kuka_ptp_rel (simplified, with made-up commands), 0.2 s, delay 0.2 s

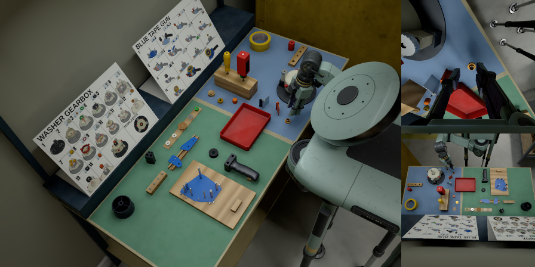R joints 120 86 -56 125 -65 111 141, 412 -282 71, 13 15 -98, -77 63 -1, 34. Torso joints 571. Base. Camera 39 728 1343, 40 -45 -80, -82 -56 -10

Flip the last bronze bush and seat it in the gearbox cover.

PTP_REL {A1 0.11, A2 -0.43, A3 -0.34, A4 0.50, A5 -0.55, A6 -0.11, A7 0.21}
